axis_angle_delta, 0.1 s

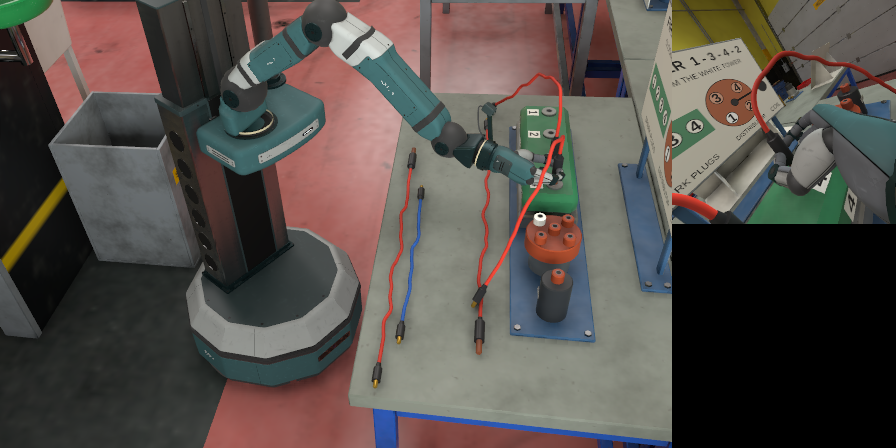R 811 210 135, 62 75 -24, 78 -62 6, 5, tips 18 32 107, 18 59 109, 6 45 63. Base. Camera 1319 -859 1029, -56 49 -67, 71 70 -8

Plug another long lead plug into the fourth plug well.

position: 0.0 0.0 -0.1; rotation: -0.66 -0.61 -0.43 0.1; gripper: 0.0; thumb: 0.1 2.3 -1.4; index: 0.5 -2.2 -1.6; middle: 0.0 0.0 0.0
base: 0.0 0.0 0.0
